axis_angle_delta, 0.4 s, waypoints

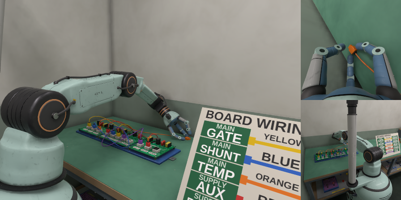R 660 -48 20, 4 -78 -62, -4 62 -78, 31, tips 0 -24 146, 22 10 146, -20 10 146. Base. Camera -265 -553 401, 77 61 -19, 63 -78 1

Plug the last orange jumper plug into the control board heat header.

position: 0.0 -0.1 -0.2; rotation: -0.44 0.78 -0.44 0.1; gripper: 0.0; thumb: 0.0 1.9 -0.6; index: -2.3 -1.1 -1.0; middle: 2.2 -1.1 -0.9
